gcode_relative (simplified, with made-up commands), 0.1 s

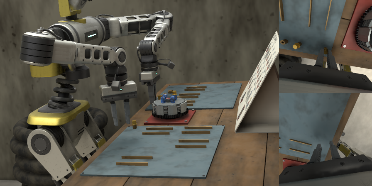R 284 -241 62, 0 0 -100, -86 -51 0, 28. L 281 137 33, 0 0 -100, -1 -100 0, 12. Base. Camera 801 -1585 471, -31 93 -22, 95 29 -10

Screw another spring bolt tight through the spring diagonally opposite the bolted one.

T2 G91 G1 X0.0 Y0.0 Z11.0 A0.0 B0.0 C0.0 S8.5
